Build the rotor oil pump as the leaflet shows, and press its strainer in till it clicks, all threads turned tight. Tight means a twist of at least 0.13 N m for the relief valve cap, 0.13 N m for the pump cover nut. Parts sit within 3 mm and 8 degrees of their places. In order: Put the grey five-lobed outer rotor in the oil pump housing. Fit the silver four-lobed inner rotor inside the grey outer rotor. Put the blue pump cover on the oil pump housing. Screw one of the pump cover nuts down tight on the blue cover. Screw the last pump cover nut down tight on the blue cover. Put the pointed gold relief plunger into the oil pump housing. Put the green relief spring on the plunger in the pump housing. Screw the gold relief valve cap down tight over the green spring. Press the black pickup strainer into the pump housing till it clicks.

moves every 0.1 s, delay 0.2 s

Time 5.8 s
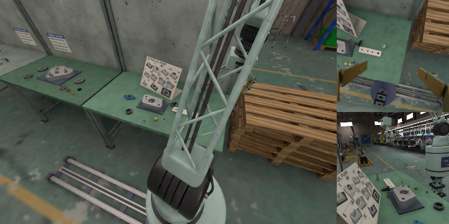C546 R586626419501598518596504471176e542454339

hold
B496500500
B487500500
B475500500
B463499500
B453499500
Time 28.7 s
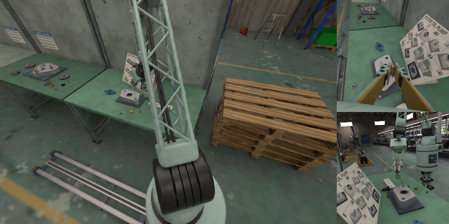C546 R423666496455572553576500565012e476497404

R480528503
R491522501
R498516501
R502508500
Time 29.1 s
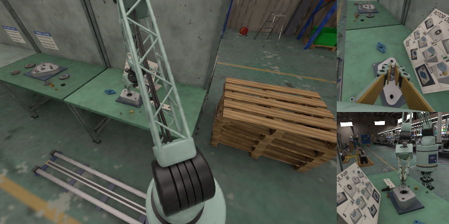C546 R410677497456571555578500563012e463507408

hold
hold
R500499500
R500501500
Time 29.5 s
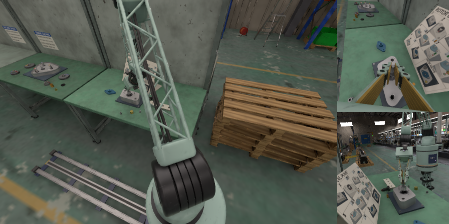C546 R410680498455571555578500563012e462511410

R500504501
R499508501
R499510501
R500511500500500500500
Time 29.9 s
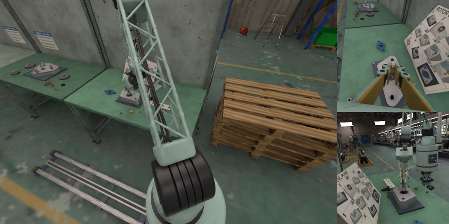C546 R410682498456571555578500563012e461511410

R501511500
R500511500
R500510500
R500508500
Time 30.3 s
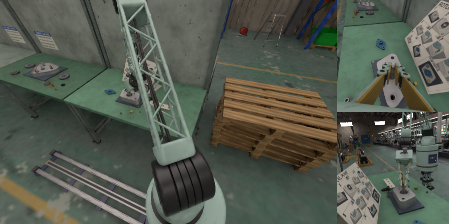C546 R410687498455571554578500563012e461515413

R500505500
hold
hold
hold
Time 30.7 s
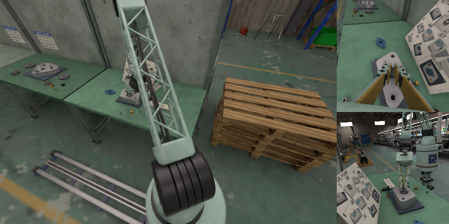C546 R410690498456571554578500563012e460518415

R500500500500500500517
hold
hold
hold
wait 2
